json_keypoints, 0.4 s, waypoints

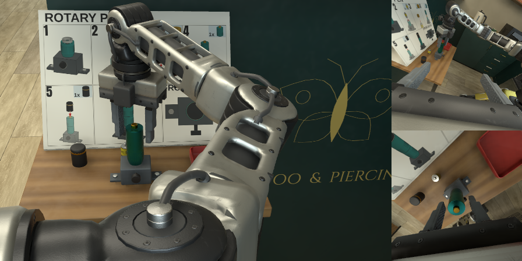R 551 -250 110, 0 0 -100, -51 -86 0, 52. L 471 105 275, -4 -94 -34, -98 -3 19, 110. Camera -119 -195 533, 82 -21 -53, -22 -97 5
{"right": {"points": [550.8, -250.2, 229.7, 569.0, -219.2, 109.7, 532.2, -280.6, 109.6]}, "left": {"points": [475.8, 218.1, 316.4, 407.0, 103.7, 288.0, 534.6, 107.1, 262.9]}}

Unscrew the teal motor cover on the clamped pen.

{"right": {"points": [550.2, -250.2, 220.7, 569.0, -219.3, 100.8, 532.1, -280.7, 100.6]}, "left": {"points": [475.5, 218.1, 316.6, 406.7, 103.7, 288.2, 534.2, 107.1, 263.2]}}
